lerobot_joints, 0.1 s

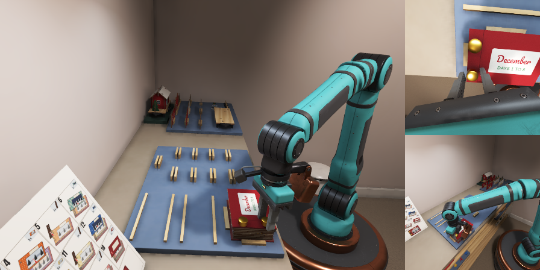R joints 52 6 102 0 73 -154, 460 -506 81, 0 0 -100, -98 -21 0, 34. Base. Camera 969 -741 532, -92 10 -38, 9 99 5
{"j1.pos": 51.8, "j2.pos": 5.7, "j3.pos": 101.5, "j4.pos": 0.0, "j5.pos": 72.5, "j6.pos": -153.8, "grip.pos": 31, "forward.pos": 0.0, "left.pos": 0.0, "turn_left.pos": 0.0}

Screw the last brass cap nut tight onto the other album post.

{"j1.pos": 51.8, "j2.pos": 5.8, "j3.pos": 101.5, "j4.pos": 0.1, "j5.pos": 72.4, "j6.pos": -153.6, "grip.pos": 17, "forward.pos": -0.1, "left.pos": -0.1, "turn_left.pos": 0.0}
